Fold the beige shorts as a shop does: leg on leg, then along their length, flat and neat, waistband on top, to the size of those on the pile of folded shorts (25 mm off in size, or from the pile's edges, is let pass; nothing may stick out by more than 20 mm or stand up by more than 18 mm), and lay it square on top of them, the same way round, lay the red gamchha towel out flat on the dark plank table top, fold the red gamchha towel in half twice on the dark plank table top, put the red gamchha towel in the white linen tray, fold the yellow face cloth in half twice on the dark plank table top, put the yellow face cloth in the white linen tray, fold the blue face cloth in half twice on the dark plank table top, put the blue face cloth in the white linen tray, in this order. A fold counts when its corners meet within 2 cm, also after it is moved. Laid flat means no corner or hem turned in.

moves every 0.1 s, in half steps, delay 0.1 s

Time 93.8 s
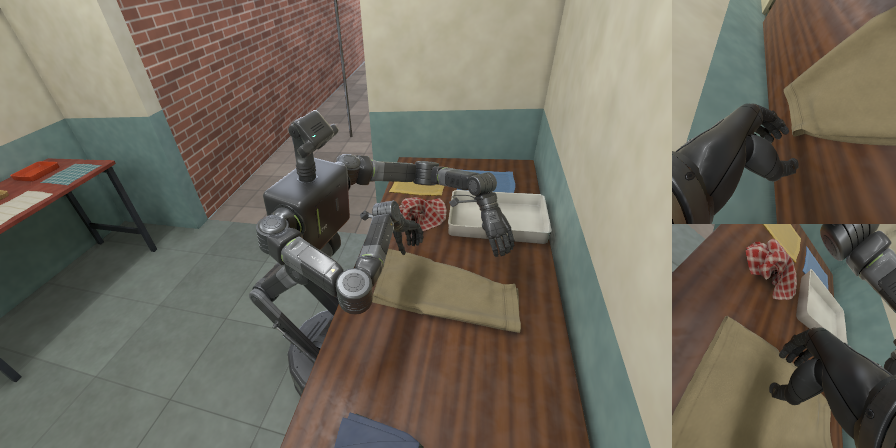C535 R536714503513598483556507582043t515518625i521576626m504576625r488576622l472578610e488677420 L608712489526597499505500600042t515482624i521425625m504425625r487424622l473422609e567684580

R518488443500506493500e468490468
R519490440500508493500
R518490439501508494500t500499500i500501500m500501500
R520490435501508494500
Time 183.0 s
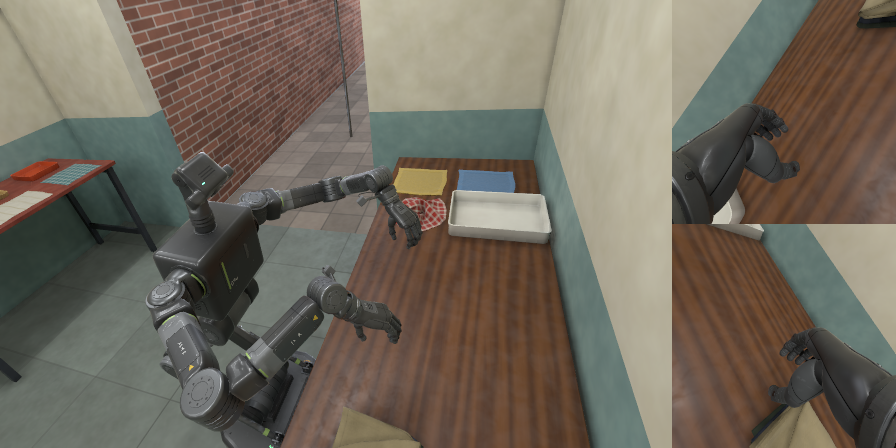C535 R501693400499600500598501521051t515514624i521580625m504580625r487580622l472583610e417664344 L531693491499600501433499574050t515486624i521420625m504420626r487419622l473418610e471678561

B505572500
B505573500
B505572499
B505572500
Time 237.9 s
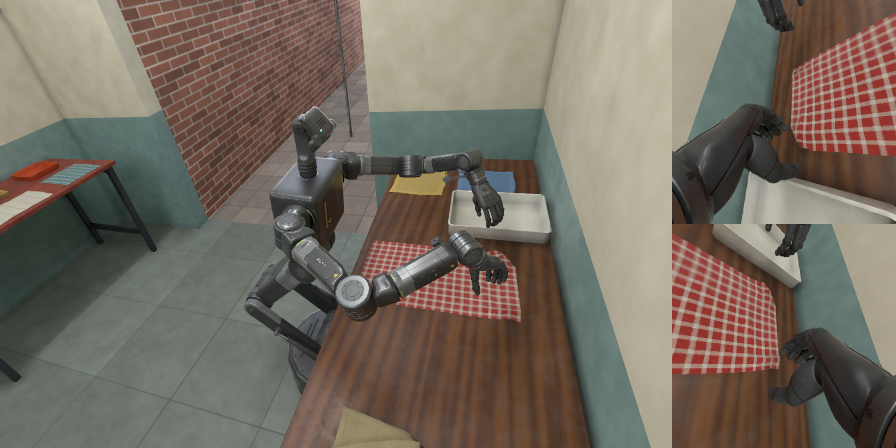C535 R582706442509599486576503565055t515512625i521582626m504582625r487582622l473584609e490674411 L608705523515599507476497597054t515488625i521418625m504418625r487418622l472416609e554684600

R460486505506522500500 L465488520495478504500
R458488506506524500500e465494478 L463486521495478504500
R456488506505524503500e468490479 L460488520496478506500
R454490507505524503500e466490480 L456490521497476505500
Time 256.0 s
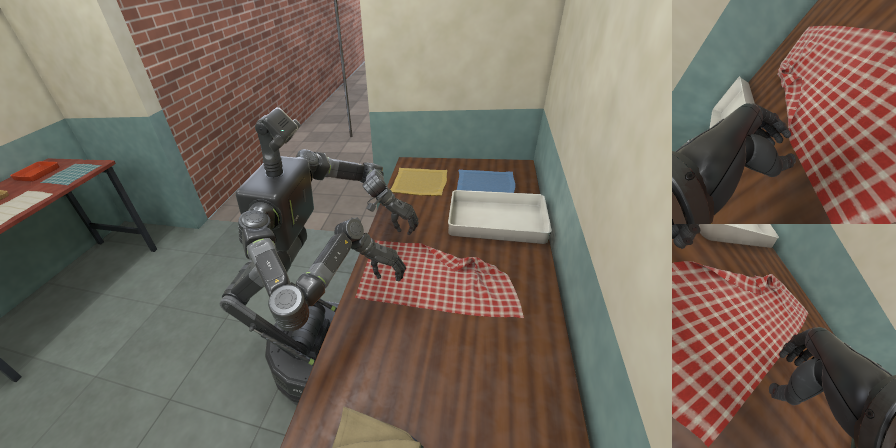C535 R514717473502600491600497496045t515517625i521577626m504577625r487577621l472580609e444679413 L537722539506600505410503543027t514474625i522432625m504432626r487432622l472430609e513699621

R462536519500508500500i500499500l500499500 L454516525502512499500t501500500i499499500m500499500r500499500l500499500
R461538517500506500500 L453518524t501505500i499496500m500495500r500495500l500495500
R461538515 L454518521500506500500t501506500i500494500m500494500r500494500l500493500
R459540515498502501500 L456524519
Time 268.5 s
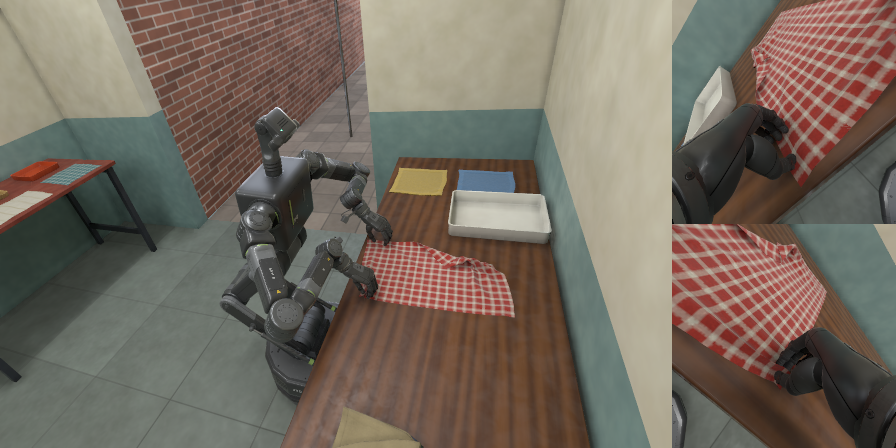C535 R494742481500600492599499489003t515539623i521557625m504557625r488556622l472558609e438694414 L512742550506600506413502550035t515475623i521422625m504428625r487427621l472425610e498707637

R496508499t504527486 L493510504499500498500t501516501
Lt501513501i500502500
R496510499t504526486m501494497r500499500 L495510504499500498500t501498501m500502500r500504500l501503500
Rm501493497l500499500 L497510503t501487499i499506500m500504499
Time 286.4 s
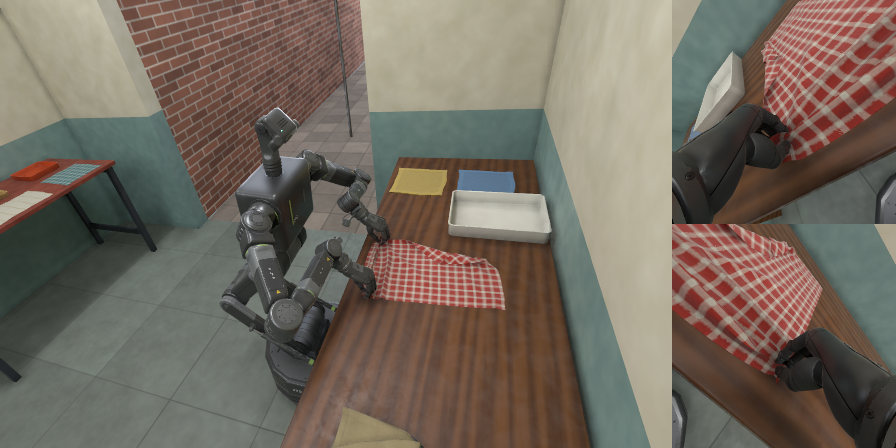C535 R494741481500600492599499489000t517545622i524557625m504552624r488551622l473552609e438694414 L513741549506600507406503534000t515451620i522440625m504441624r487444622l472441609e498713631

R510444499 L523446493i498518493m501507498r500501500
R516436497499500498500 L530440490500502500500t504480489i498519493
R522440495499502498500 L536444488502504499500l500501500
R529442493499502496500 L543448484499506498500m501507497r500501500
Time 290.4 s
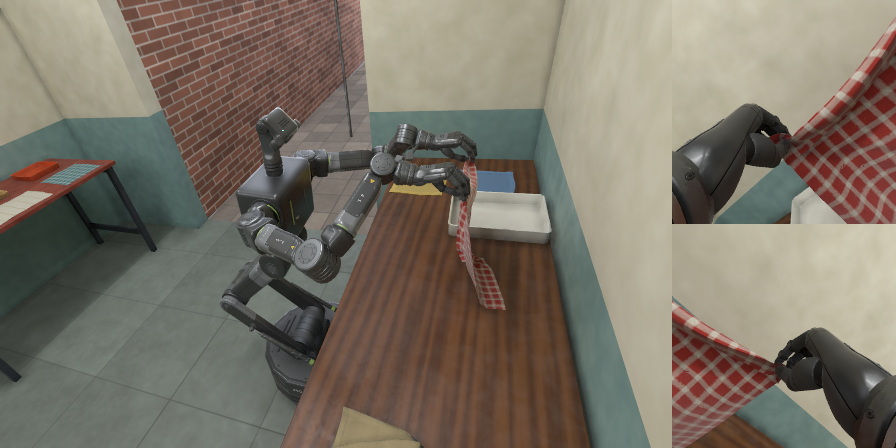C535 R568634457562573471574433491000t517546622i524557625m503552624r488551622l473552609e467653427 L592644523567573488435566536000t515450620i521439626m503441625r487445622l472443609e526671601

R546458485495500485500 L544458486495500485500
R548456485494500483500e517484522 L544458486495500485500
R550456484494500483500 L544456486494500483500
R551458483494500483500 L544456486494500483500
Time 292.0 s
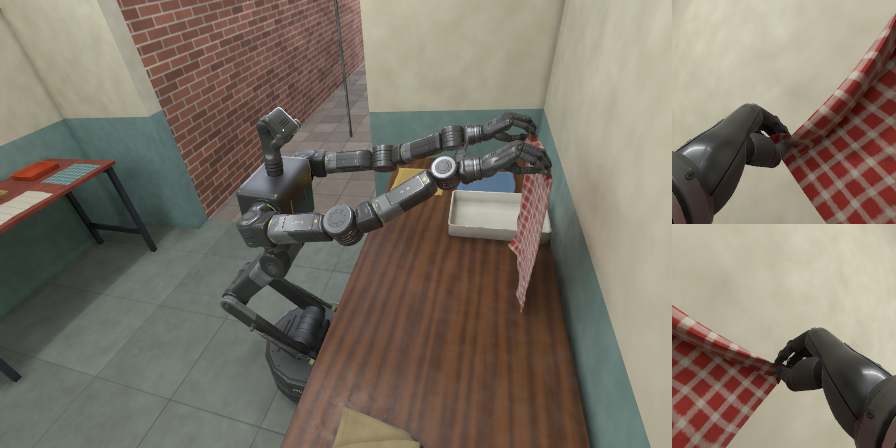C535 R609615444584541464544410501000t517546622i524557625m503552624r488551622l473552609e485647455 L630624510589541481464590527000t515450620i521439626m503441625r487445622l472443609e525659574

R494496502
hold
hold
hold
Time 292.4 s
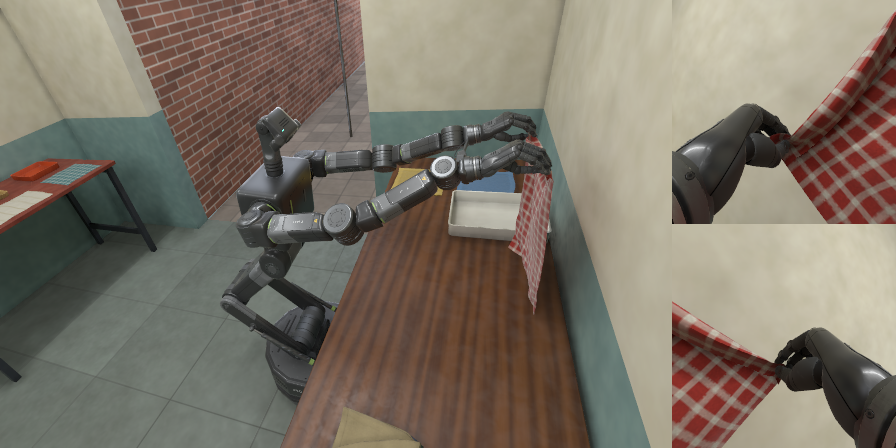C535 R609614444584540463544410500000t517546622i524557625m503552624r488551622l473552609e485647455 L630624511589541481465590527000t515450620i521439626m503441625r487445622l472443609e525659574

hold
R492496502 L494494502
L492494502
hold
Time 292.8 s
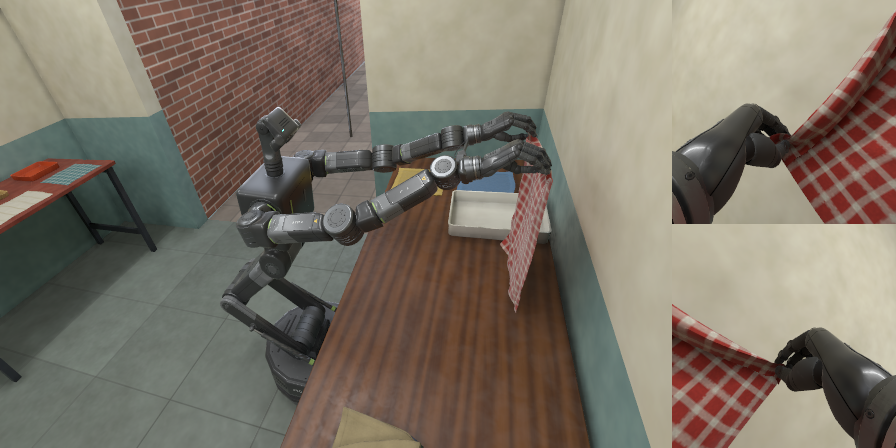C535 R609614444584540463544410500000t517546622i524557625m503552624r488551622l473552609e485647455 L630624511589541481465590527000t515450620i521439626m503441625r487445622l472443609e525659574

R494498500 L496498501
hold
hold
R496498501
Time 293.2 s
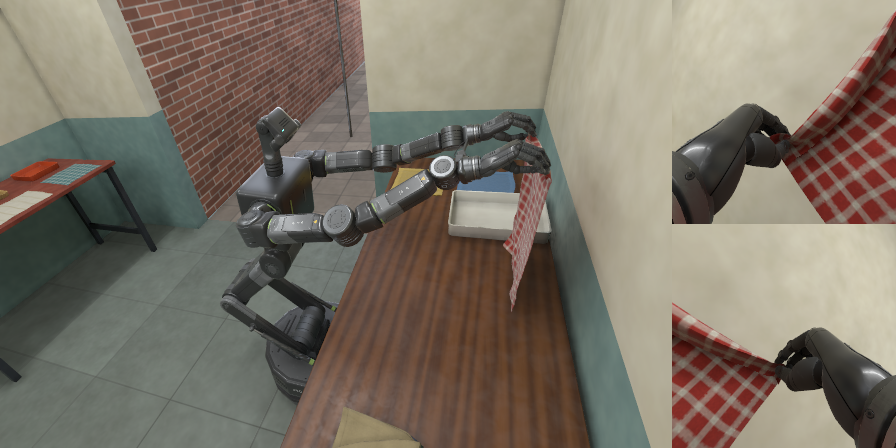C535 R608614444584540463544410500000t517546622i524557625m503552624r488551622l473552609e485647454 L630624511589541481465590527000t515450620i521439626m503441625r487445622l472443609e525659575

hold
hold
hold
hold
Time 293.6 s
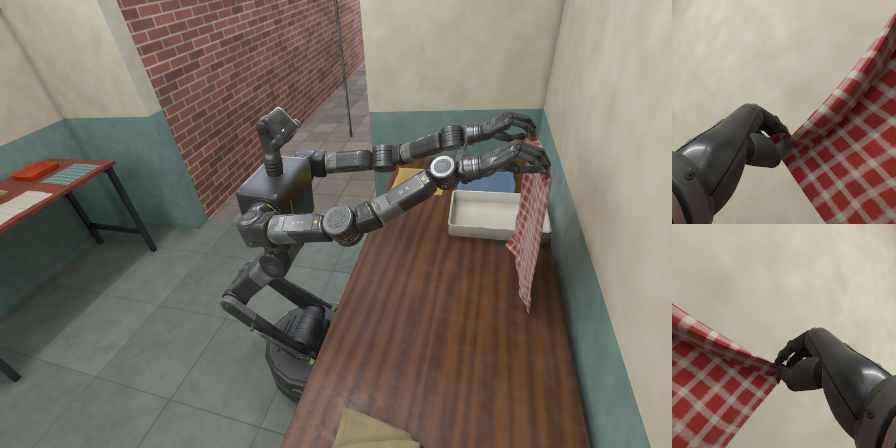C535 R608614444584540463544410500000t517546622i524557625m503552624r488551622l473552609e485647454 L630624511589541481465590527000t515450620i521439626m503441625r487445622l472443609e525659575

hold
hold
hold
hold
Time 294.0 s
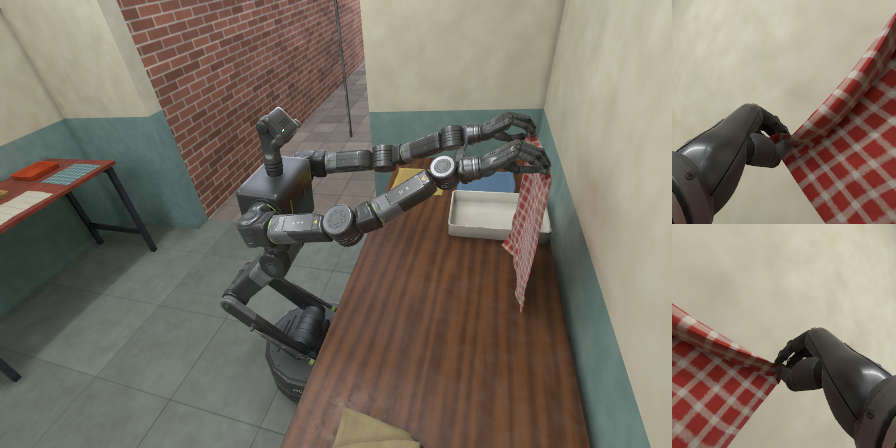C535 R608614444584541463544410500000t517546622i524557625m503552624r488551622l473552609e485647454 L630624511589541481465590527000t515450620i521439626m503441625r487445622l472443609e525659575

hold
hold
hold
hold
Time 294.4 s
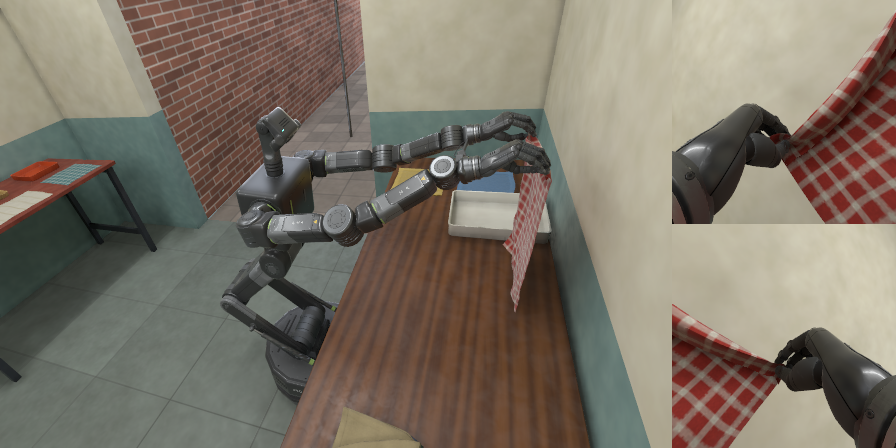C535 R608614444584541463544410500000t517546622i524557625m503552624r488551622l473552609e485647454 L630624511589541481465590527000t515450620i521439626m503441625r487445622l472443609e525659575

hold
hold
hold
hold
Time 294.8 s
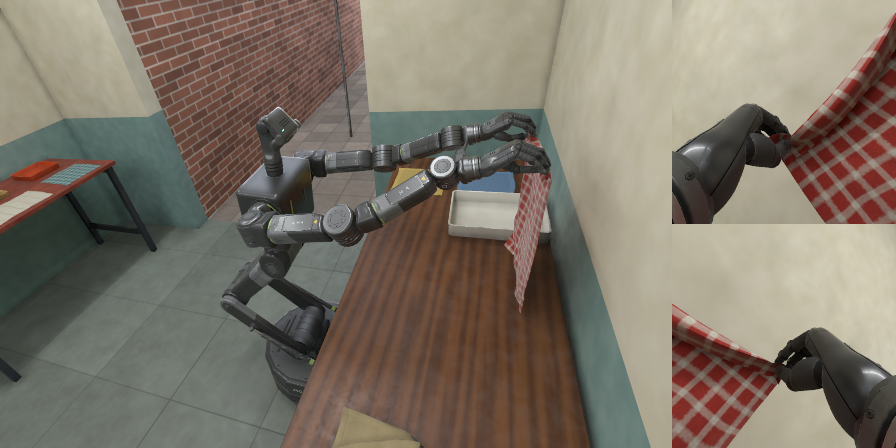C535 R608614444584540463544410500000t517546622i524557625m503552624r488551622l473552609e485647454 L630624511589541481465590527000t515450620i521439626m503441625r487445622l472443609e525659575

hold
hold
hold
hold
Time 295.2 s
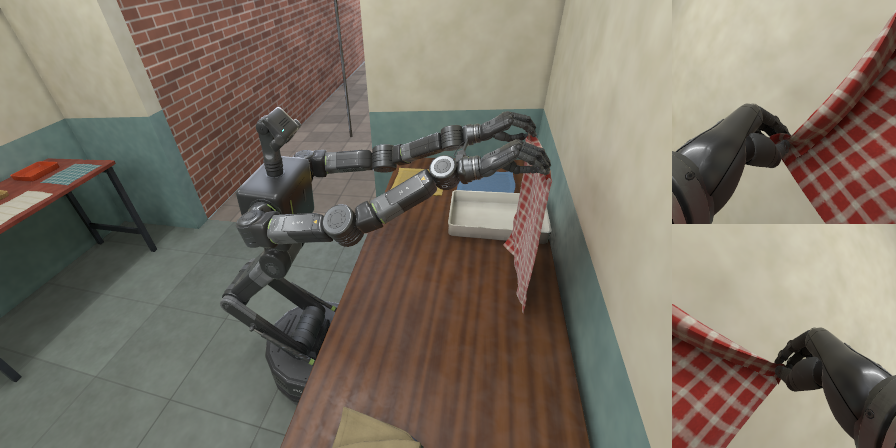C535 R608614444584541463544410500000t517546622i524557625m503552624r488551622l473552609e485647454 L630624511589541481465590527000t515450620i521439626m503441625r487445622l472443609e525659575

hold
hold
hold
hold
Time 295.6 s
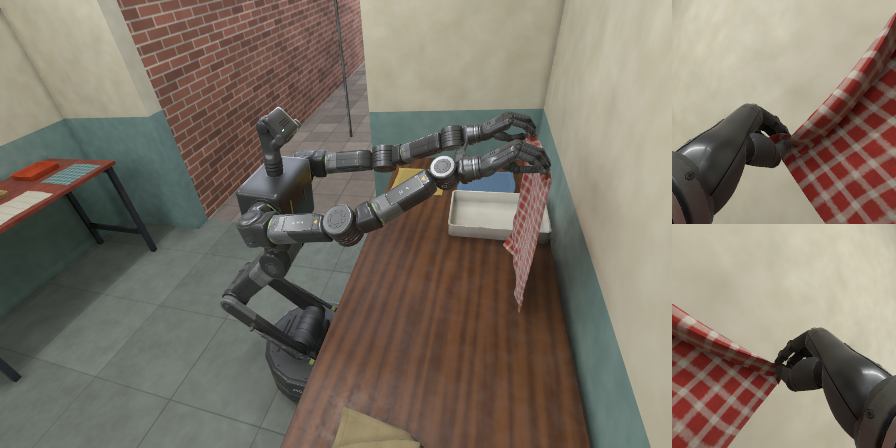C535 R608614444584541463544410500000t517546622i524557625m503552624r488551622l473552609e485647454 L630624511589541481465590527000t515450620i521439626m503441625r487445622l472443609e525659575

hold
hold
hold
hold
B504499500
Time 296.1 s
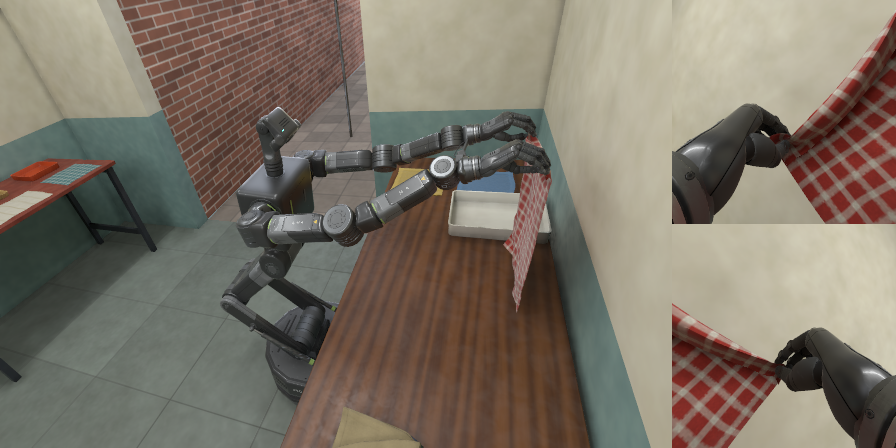C535 R608614444584541463544410500000t517546622i524557625m503552624r488551622l473552609e485647454 L630624511589541481465590527000t515450620i521439626m503441625r487445622l472443609e525659575

B515498499
B527496498
B535495497
B534494497
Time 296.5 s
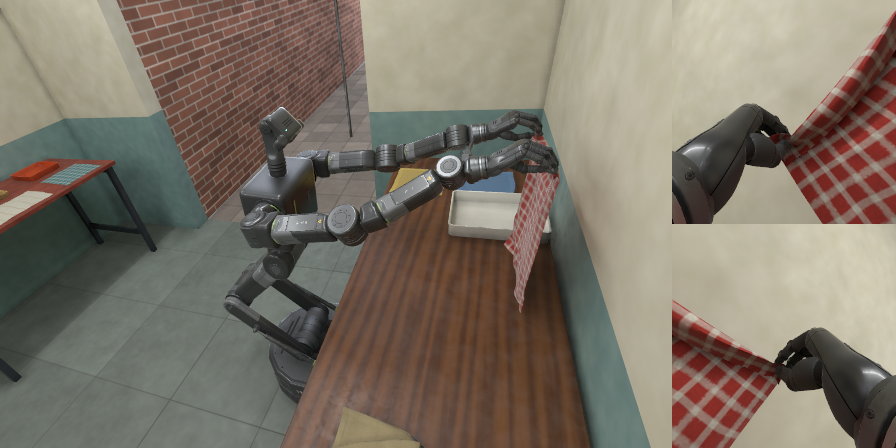C535 R614613441584540463543410500000t517546622i524557625m503552624r488551622l473552609e490647452 L636623507589541481465590527000t515450620i521439626m503441625r487445622l472443609e530659571

B526496498
B513498499
hold
hold
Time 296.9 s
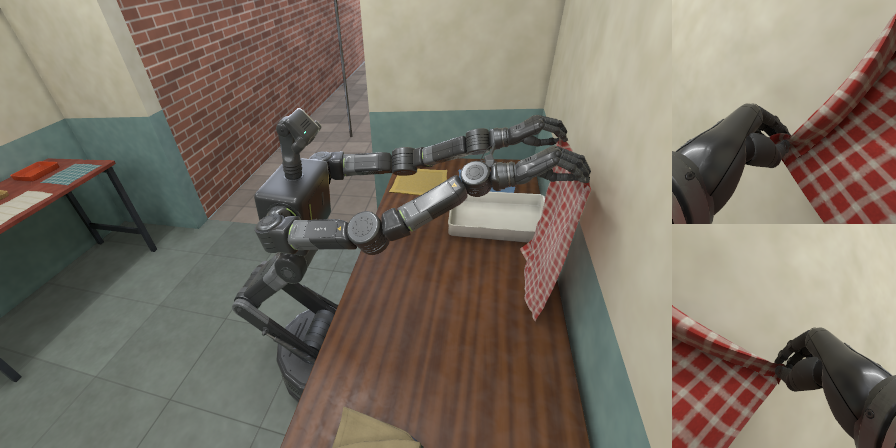C535 R624615433583541462544410500000t517546622i524557625m503552624r488551622l473552609e499647445 L646625500589541481464589527000t515450620i521439626m503441625r487445622l472443609e541659566

hold
hold
hold
hold
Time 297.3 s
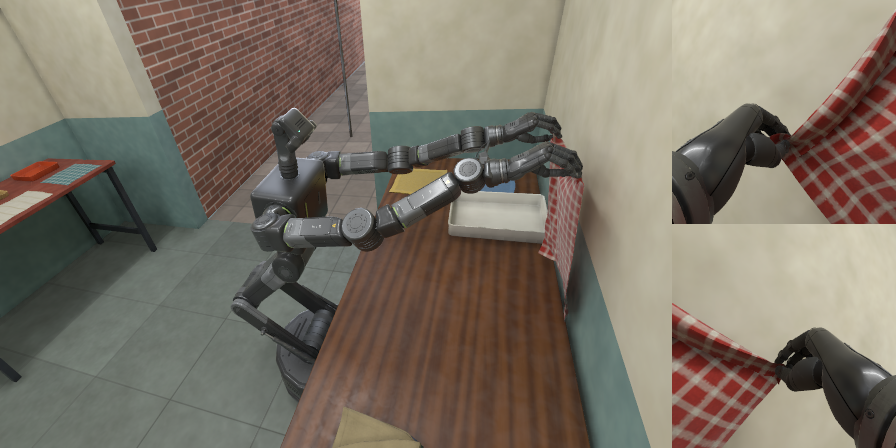C535 R622614435583540462544410500000t517546622i524557625m503552624r488551622l473552609e499647446 L644624501589541480465590527000t515450620i521439626m503441625r487445622l472443609e540659566

hold
hold
hold
hold
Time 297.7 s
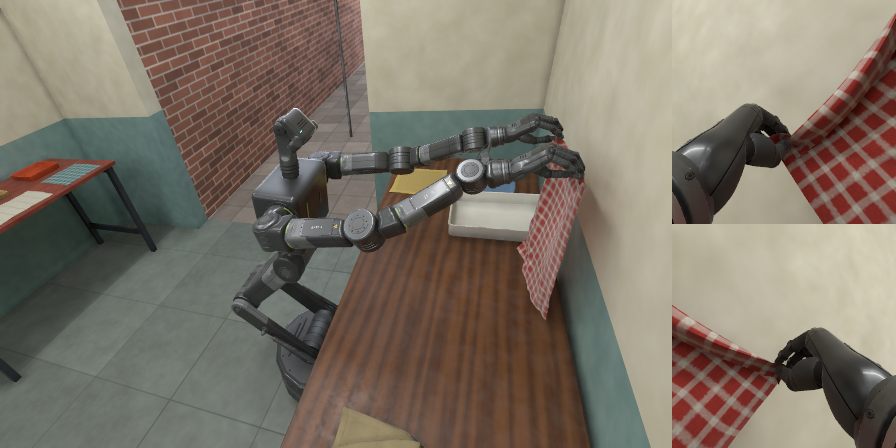C535 R622614435583540462544410500000t517546622i524557625m503552624r488551622l473552609e499647446 L644624501589541480465590527000t515450620i521439626m503441625r487445622l472443609e540659566

L498498501
L496498499
R491502499 L491502499
R484508497500498500500 L484508497
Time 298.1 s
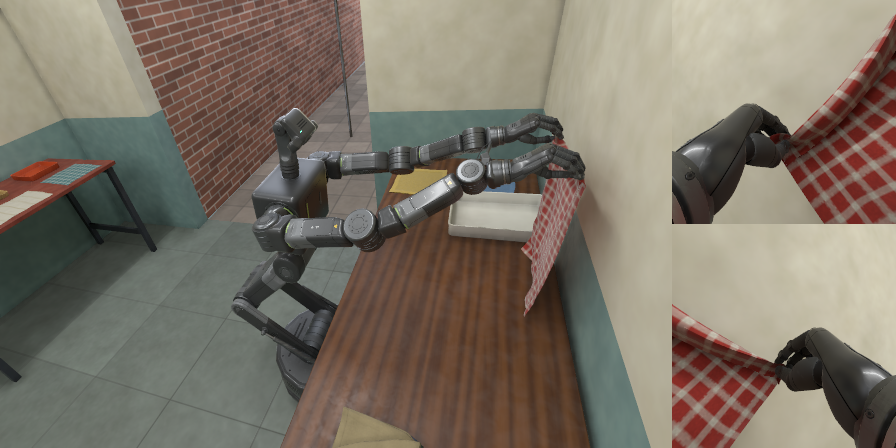C535 R623614435583541462544410500000t517546622i524557625m503552624r488551622l473552609e499647446 L644624501589541480465590527000t515450620i521439626m503441625r487445622l472443609e540659566

R475516489 L479516492498500501500
R470522487501496502500 L470522487
R465524482 L466524482
R462520481501500502500 L464520480501500502500
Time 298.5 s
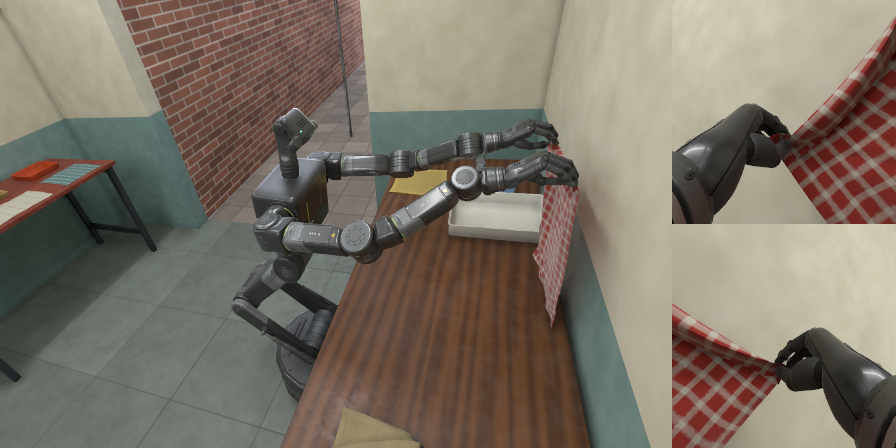C535 R618618433584541464544410500000t517546622i524557625m503552624r488551622l473552609e496651439 L640628499589541480464590526000t515450620i521439626m503441625r487445622l472443609e541664567

R462516481501500504500 L461516479501500504500
R462514481501500504500 L460514482501500504500
R460514482502500506500 L461514484502500506500
R461516485502500506500 L461516485502500506500
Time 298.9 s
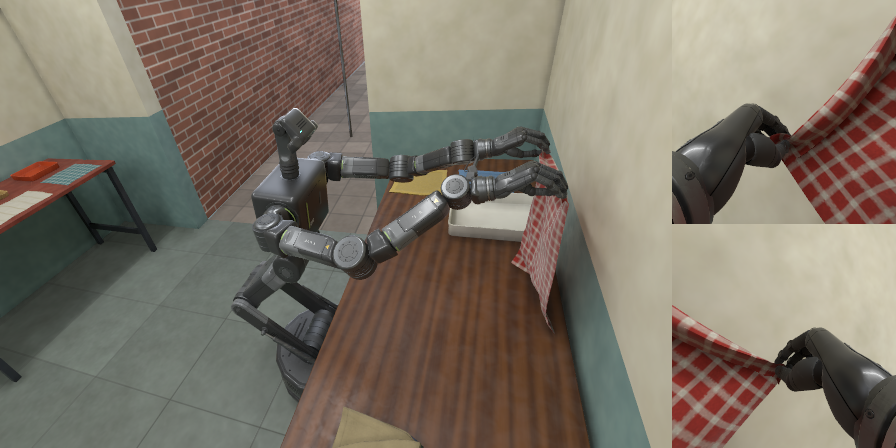C535 R611622429583543464546411500000t517546622i524557625m503552624r488551622l473552609e491656430 L633632495588543480463589527000t515450620i521439626m503441625r487445622l472443609e541669568

R463516491502500506500 L463516491502500506500
R463520496502500506500 L463520496502500506500
R462518500502500506500 L463520502503500508500
R461520502503500508500e472508472 L461522502503500508500
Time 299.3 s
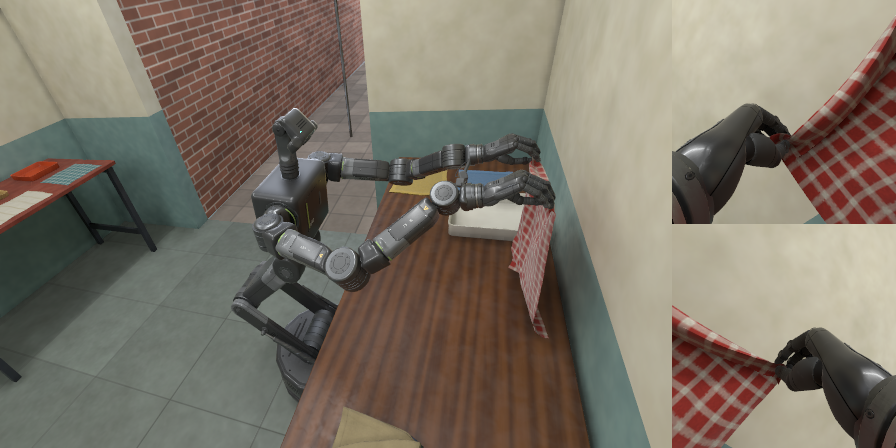C535 R604626426581547465550413498000t517546622i524557625m503552624r488551622l473552609e486659423 L626636493586547481459587528000t515450620i521439626m503441625r487445622l472443609e540673569

R462522506503500508500e472506473 L462522506503500508500
R463522508503500508500 L462522506503500508500
R463522510503500508500 L463524510503500508500e500516519
R464522512503500508500 L466524511502500506500e500516519
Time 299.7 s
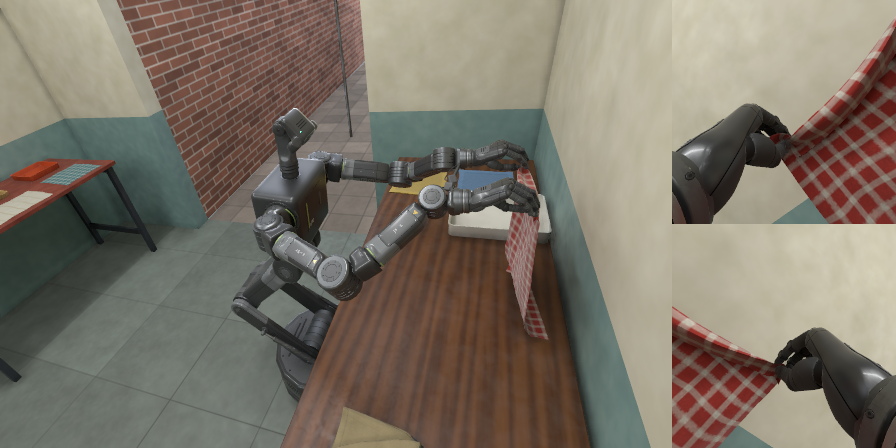C535 R597631427578552465554416497000t517546622i524557625m503552624r488551622l473552609e480661417 L619641493584552482455584530000t515450620i521439626m503441625r487445622l472443609e540677572

R466522513502500506500 L466524513502500506500e499518517
R466524513502500506500 L466524513503500508500e498518513
R466524511503500508500 L466524513503500508500e497518516
R466524513503500508500 L466524513500500506500e496518514
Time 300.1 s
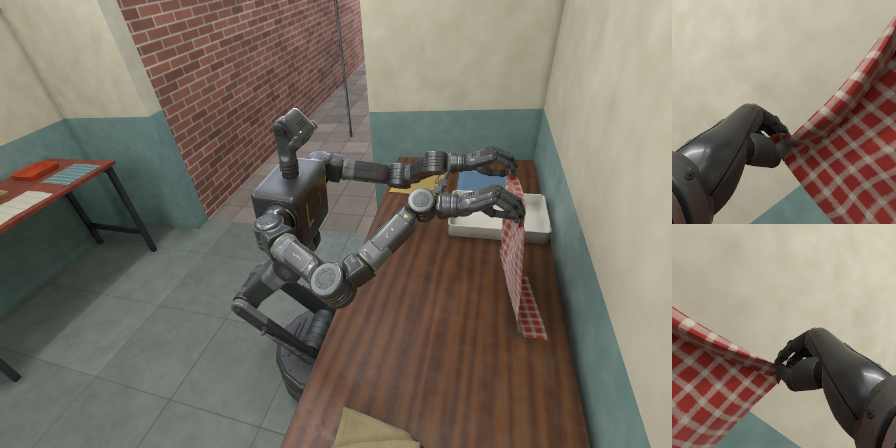C535 R590637429576555466557418496000t517546622i524558625m503552624r488551622l473552609e476663414 L612646496581556483451581531000t515450620i521439626m503441625r487445622l472443609e540681575

R466526513503500508500 L466526511500500506500
R468528513502500506500 L468526513502500506500
R473520509502500506500 L474522511502500506500
R480514509 L480516509502500506500
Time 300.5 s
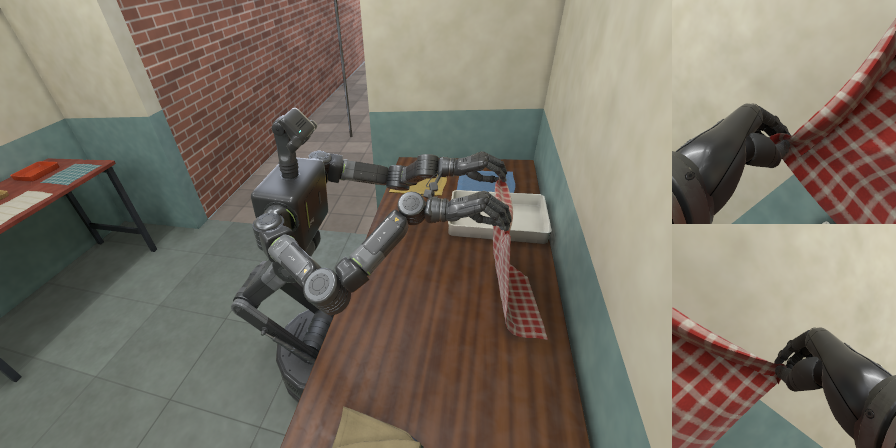C535 R584642431574559467561421494000t517546622i524558625m503552624r488551622l473552609e472665411 L606652498579559483448579532000t515450620i521439626m503441625r487445622l472443609e539685579

R487506506 L487508506
hold
hold
hold
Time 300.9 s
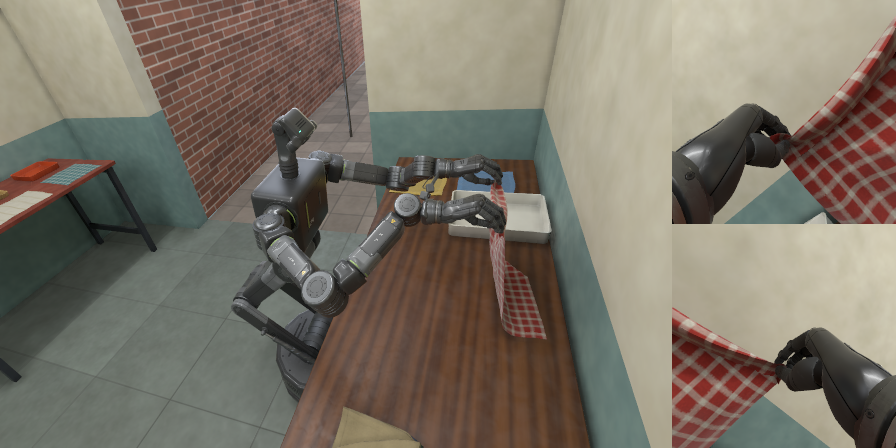C535 R582644432573560467562422494000t517546622i524558625m503552624r488551622l473552609e470666410 L604654498578561484446578532000t515450620i521439626m503441625r487445622l472443609e539686580

hold
hold
R501496504 L501496502
hold
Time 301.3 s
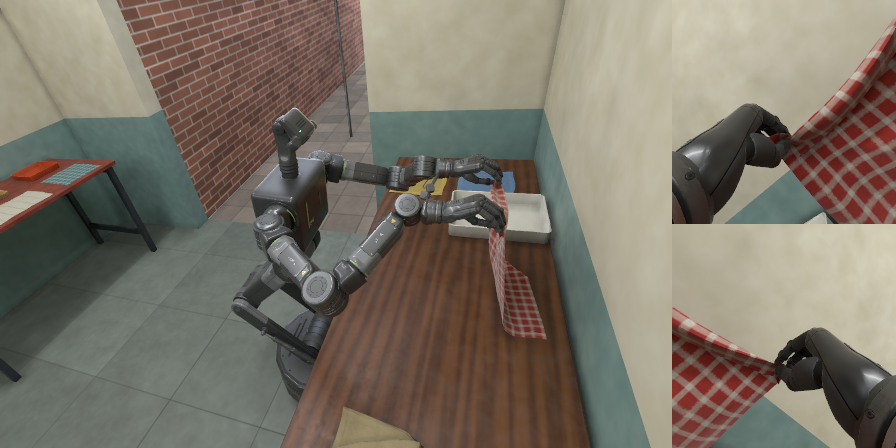C535 R582644432573560467562422494000t517546622i524558625m503552624r488551622l473552609e470666410 L604654498578561484446578532000t515450620i521439626m503441625r487445622l472443609e539686580

hold
hold
hold
hold
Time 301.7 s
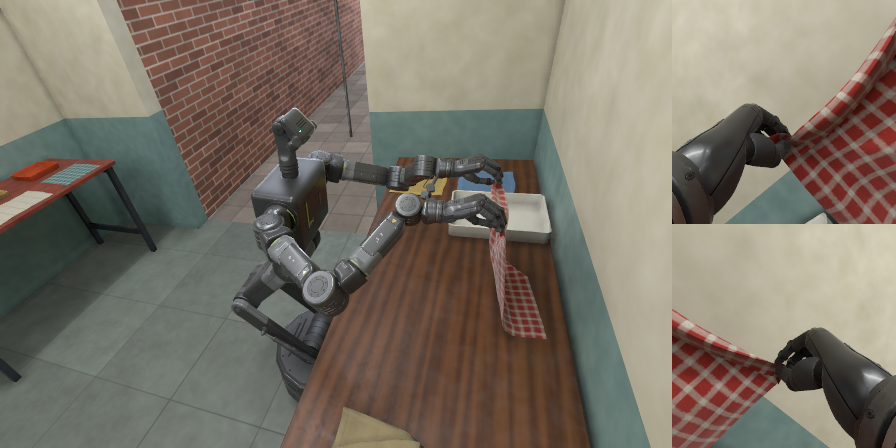C535 R582644432573560467562422494000t517546622i524558625m503552624r488551622l473552609e471666410 L604654498578561484446578532000t515450620i521439626m503441625r487445622l472443609e539686579

hold
hold
R495502504501498502500 L501488502501498497500
R491506505503498501500 L504478499503498497500
R485510507506498500500 L506466494505496496500
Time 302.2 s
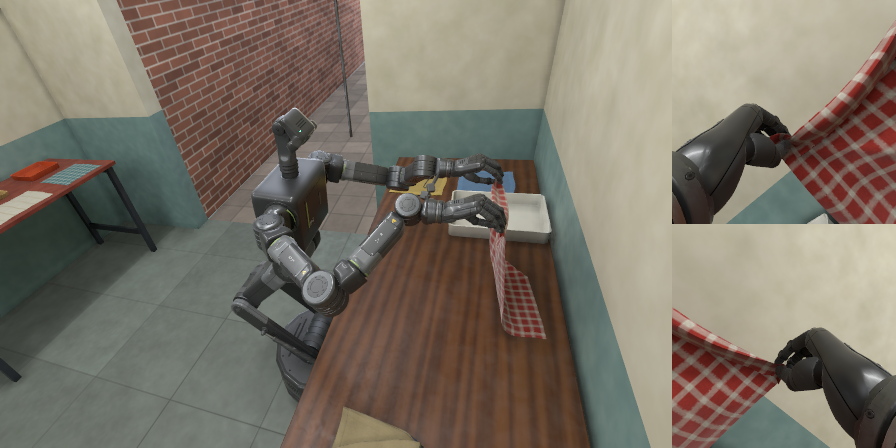C535 R582644432573561468563422494000t517546622i524558625m503552624r488551622l473552609e471666410 L605653498578560484447578532000t515450620i521439626m503441625r487445622l472443609e539686579

R482514508508498499500 L508462491505496496500
R480516509509498501500 L508456491506494494500
R480518511511498501500 L506454494506494494500
R481516513511498501500 L503452495506494494500
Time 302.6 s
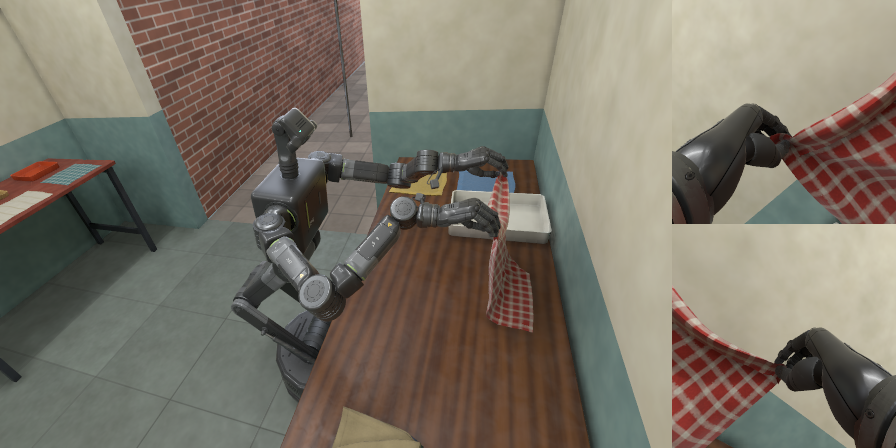C535 R579648434573563472563423491000t517546622i524558625m503552624r488551622l473552609e468668409 L607645496581558489448578534000t515450620i521439626m503441625r487445622l472443609e540681575

R481514513513498500500 L499454498508492493500
R483514512513496500500 L495454497508492493500e504460482
R484514514513496500500 L495454497508492493500
R484516514513494502500 L494452500508490493500
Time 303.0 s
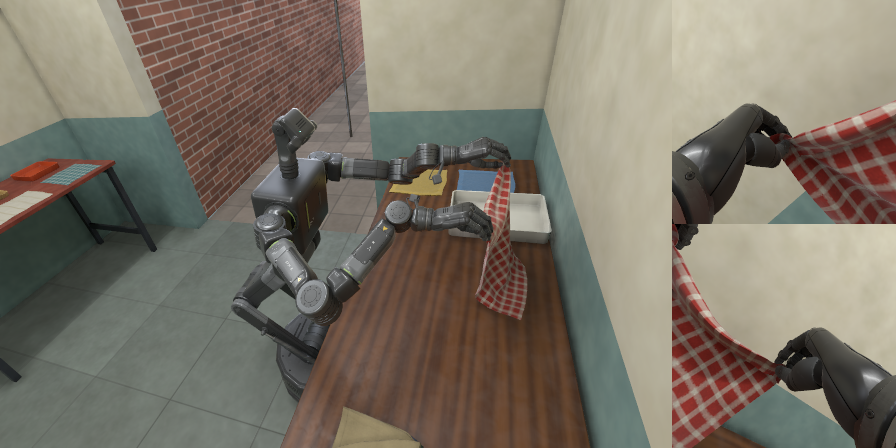C535 R576651436573565479563424485000t517546622i524558625m503552624r488551622l473552609e466671407 L607637495583555497449579535000t515450620i521439626m503441625r487445622l472443609e541674571

R484514516515494501500 L492454501510490492500
R487512513513496500500e487504494 L492462501509492495500
R491508511508498499500 L492470503507494496500
R494504508504498501500 L495482504
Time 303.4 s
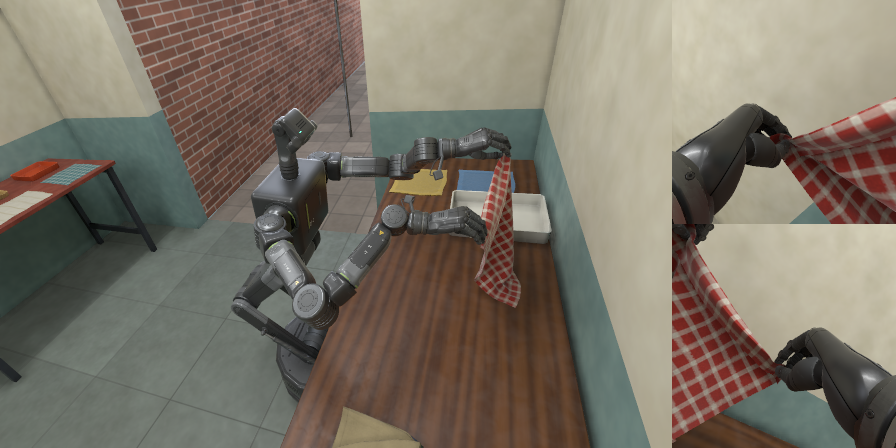C535 R573654438574566488564426481000t517546622i524558625m503552624r488551622l473552609e464673406 L606629495585552505450578537000t515450620i521439626m503441625r487445622l472443609e541667568

hold
hold
hold
hold
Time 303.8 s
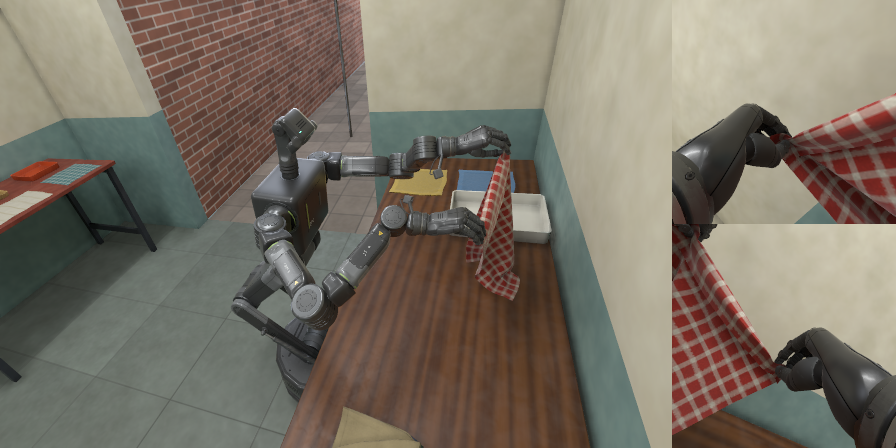C535 R573655439573567489564426480000t517546622i524558625m503552624r488551622l473552609e463673406 L606627495586551506451578538000t515450620i521439626m503441625r487445622l472443609e540665567

hold
R499496503
hold
hold
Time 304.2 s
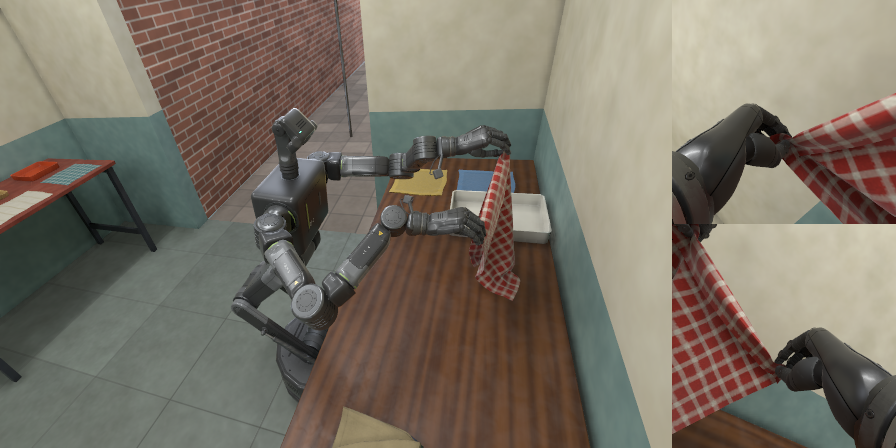C535 R573655439573567489564426480000t517546622i524558625m503552624r488551622l473552609e463673406 L606627495586551506451579538000t515450620i521439626m503441625r487445622l472443609e541666567

hold
hold
hold
hold
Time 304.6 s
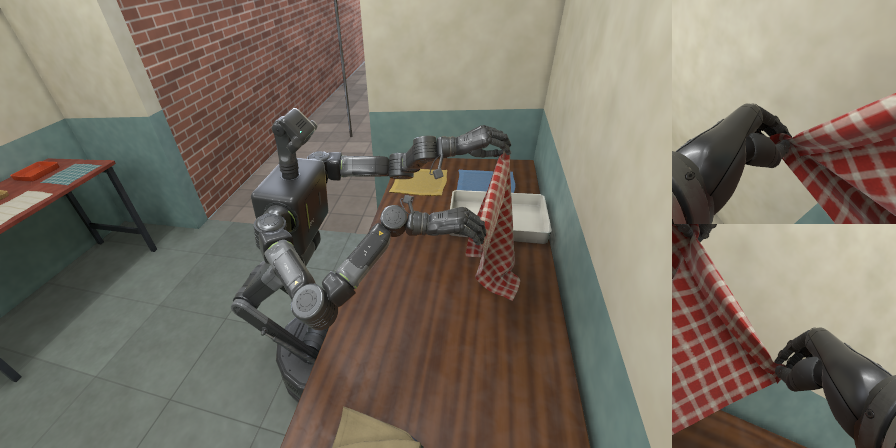C535 R573655439573567489564426480000t517546622i524558625m503552624r488551622l473552609e463673406 L606627495586551506451578538000t515450620i521439626m503441625r487445622l472443609e541666567

hold
hold
hold
hold
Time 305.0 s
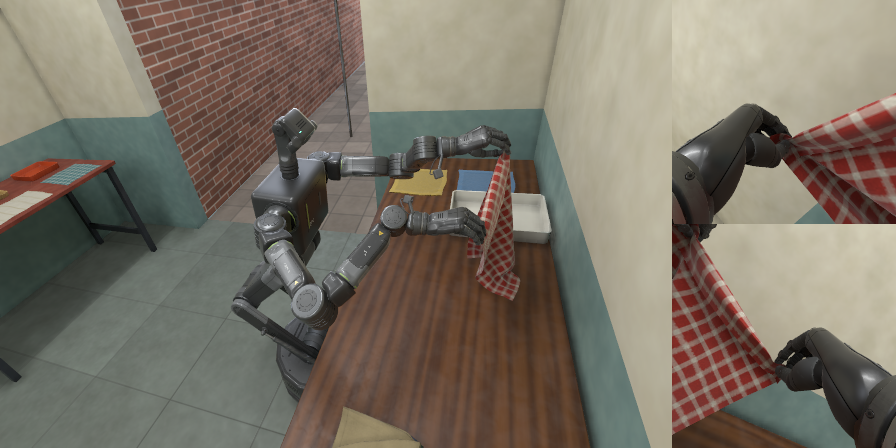C535 R573655439573567489564426480000t517546622i524558625m503552624r488551622l473552609e463673406 L606627495586551506451578538000t515450620i521439626m503441625r487445622l472443609e541666567

hold
hold
hold
hold
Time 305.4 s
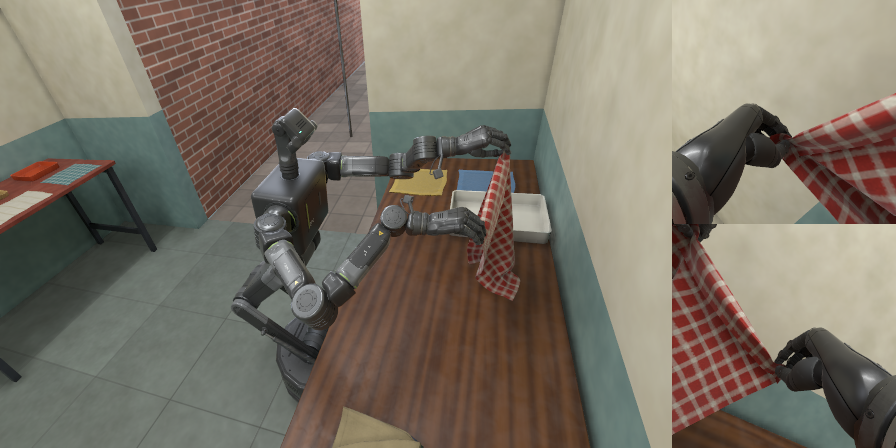C535 R573655439573567489564426480000t517546622i524558625m503552624r488551622l473552609e463673406 L606627495586551506451578538000t515450620i521439626m503441625r487445622l472443609e541666567

hold
hold
hold
hold
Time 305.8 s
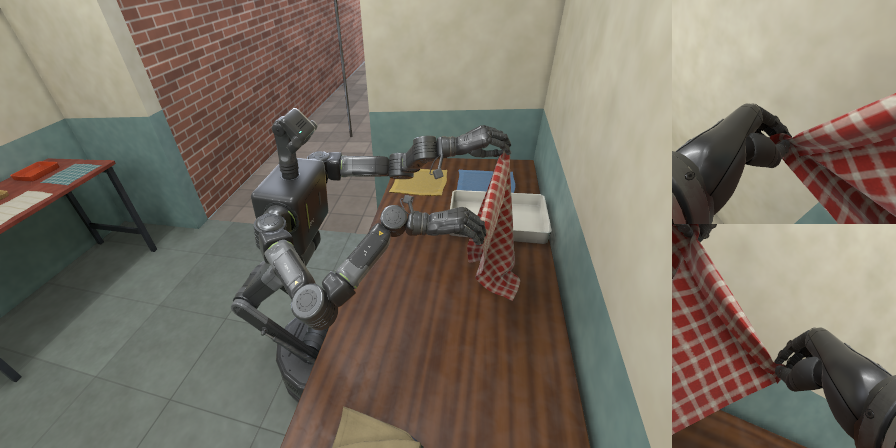C535 R573655439573567489564426480000t517546622i524558625m503552624r488551622l473552609e463673406 L606627495586551506451578538000t515450620i521439626m503441625r487445622l472443609e541666567

hold
hold
hold
hold
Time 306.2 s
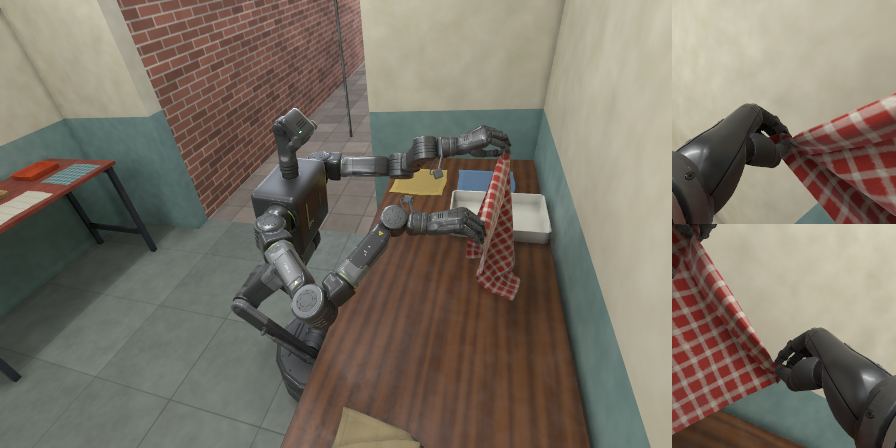C535 R573655439573567489564426480000t517546622i524558625m503552624r488551622l473552609e463673406 L606627495586551506451578538000t515450620i521439626m503441625r487445622l472443609e541666567

hold
hold
hold
hold
